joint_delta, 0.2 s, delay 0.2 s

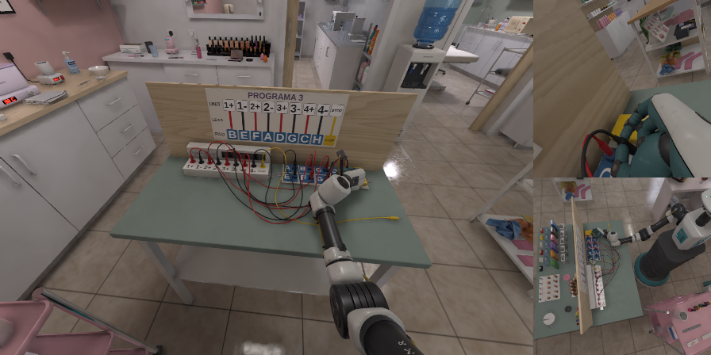R joints 41 6 60 -54 -48 140, 723 -387 64, 90 -9 -43, -11 -99 0, 0, tips 17 37 105, 19 57 107, 7 45 62, -10 43 55, -22 42 50. Torso joints 244. Base. Head -6 35. Camera 142 -12 567, 74 -8 -67, -10 -99 1

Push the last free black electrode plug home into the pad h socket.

R502501495500502502501t502512494i503487491m500500500r500500500l501500501 B500500500
